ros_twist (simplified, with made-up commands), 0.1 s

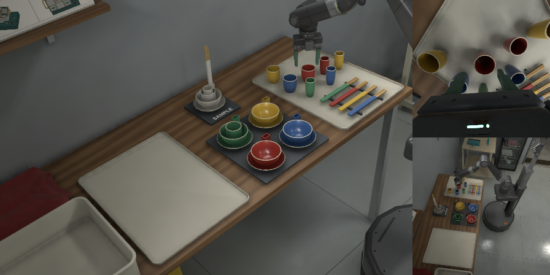R 672 -92 101, 0 1 -100, -77 -64 -1, 74. Base. Camera -182 1431 1155, 54 -56 -63, -77 -63 -11

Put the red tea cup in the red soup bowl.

twist: {linear: {x: -0.005, y: -0.044, z: -0.003}, angular: {x: 0.00, y: 0.00, z: 0.00}}
gripper: {position: 0.074}
cmd_vel: {linear: {x: 0.000, y: 0.000}, angular: {z: 0.00}}
